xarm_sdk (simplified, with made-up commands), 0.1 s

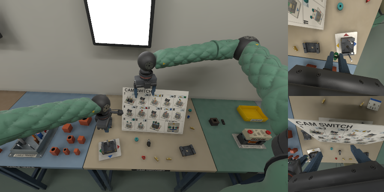R 649 -298 1172, 0 0 -100, -50 -87 0, 90. L 694 -55 1021, 0 -1 -100, -66 75 -1, 16. Base. Camera 274 112 1681, 49 -54 -69, -70 -71 5
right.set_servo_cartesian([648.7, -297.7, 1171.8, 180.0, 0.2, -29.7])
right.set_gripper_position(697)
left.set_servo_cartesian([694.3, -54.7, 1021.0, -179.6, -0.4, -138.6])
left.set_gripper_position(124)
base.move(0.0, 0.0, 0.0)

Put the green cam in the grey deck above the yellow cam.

right.set_servo_cartesian([648.6, -297.8, 1172.5, 180.0, 0.2, -29.7])
left.set_servo_cartesian([658.7, -29.0, 1029.9, -180.2, -0.4, -124.1])
left.set_gripper_position(85)
